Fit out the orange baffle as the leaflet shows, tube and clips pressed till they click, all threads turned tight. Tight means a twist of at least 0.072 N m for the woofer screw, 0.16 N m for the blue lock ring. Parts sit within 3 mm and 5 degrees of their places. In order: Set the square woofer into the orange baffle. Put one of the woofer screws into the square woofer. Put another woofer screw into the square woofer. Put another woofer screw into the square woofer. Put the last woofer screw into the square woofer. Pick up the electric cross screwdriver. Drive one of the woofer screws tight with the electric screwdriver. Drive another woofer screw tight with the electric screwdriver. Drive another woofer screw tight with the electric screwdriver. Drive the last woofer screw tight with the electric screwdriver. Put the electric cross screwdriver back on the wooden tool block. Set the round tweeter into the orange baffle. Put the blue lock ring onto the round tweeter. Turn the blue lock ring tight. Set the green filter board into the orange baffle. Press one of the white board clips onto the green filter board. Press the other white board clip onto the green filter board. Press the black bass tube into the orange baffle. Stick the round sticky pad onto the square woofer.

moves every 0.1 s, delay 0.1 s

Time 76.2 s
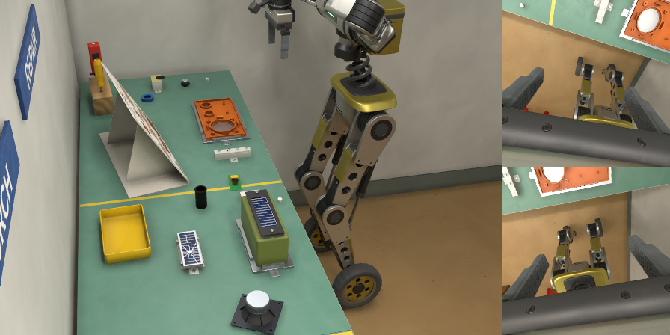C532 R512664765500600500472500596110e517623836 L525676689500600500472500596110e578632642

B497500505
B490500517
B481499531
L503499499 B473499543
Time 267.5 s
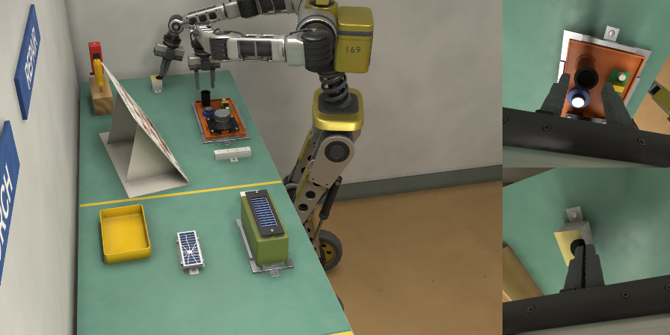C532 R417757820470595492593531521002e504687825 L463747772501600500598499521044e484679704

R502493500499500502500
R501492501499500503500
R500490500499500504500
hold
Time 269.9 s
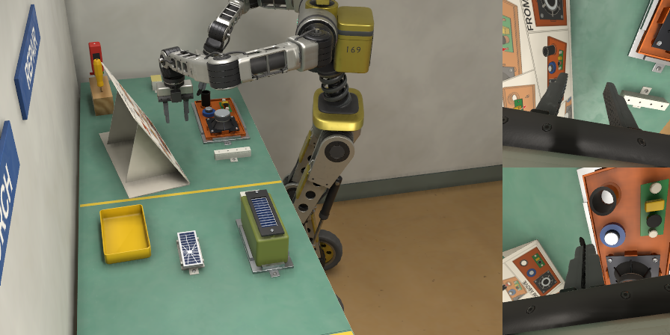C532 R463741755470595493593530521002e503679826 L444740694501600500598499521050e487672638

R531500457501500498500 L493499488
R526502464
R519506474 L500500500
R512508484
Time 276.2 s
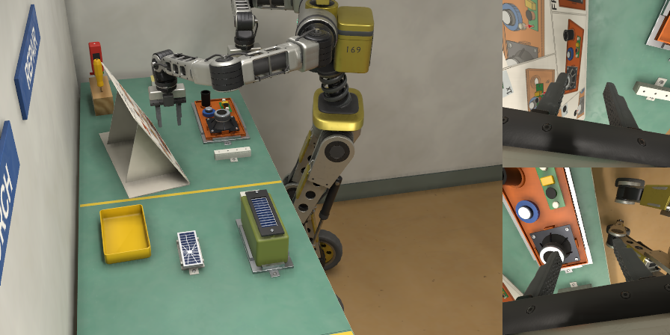C532 R500730748500600500597499522070e498677819 L440740687501600500598499521050e488671636

hold
hold
hold
hold
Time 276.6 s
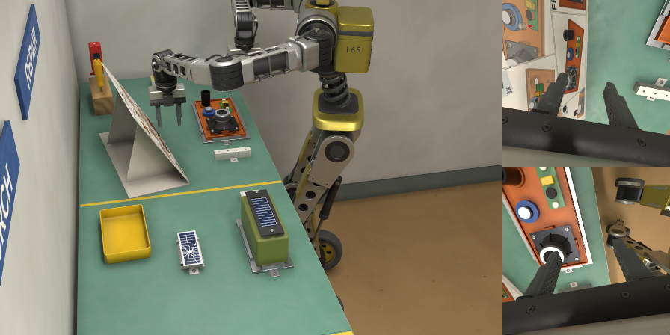C532 R500730748500600500597499522070e498677819 L440740687501600500598499521050e488671636

done
